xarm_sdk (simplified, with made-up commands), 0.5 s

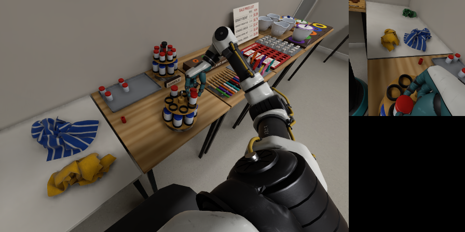R 400 -410 210, -34 22 -91, 53 85 1, 17, tips 15 24 125, 15 67 126, 7 44 63, -10 42 56, -22 42 51. Base. Head -37 48. Camera 82 -53 630, 49 -39 -78, -59 -80 3
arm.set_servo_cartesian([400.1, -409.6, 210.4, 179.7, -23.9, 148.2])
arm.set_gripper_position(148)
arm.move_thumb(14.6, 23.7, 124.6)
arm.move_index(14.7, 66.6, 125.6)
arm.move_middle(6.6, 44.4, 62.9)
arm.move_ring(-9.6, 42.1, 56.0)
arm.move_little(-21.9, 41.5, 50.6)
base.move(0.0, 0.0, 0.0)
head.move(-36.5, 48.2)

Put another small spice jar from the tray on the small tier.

arm.set_servo_cartesian([400.2, -411.7, 207.0, 180.0, -23.8, 148.1])
arm.set_gripper_position(10)
arm.move_thumb(15.4, 36.1, 121.4)
arm.move_index(16.1, 54.5, 122.6)
arm.move_ring(-9.7, 42.3, 56.0)
arm.move_little(-21.3, 40.7, 51.1)
base.move(0.0, -0.3, 0.0)
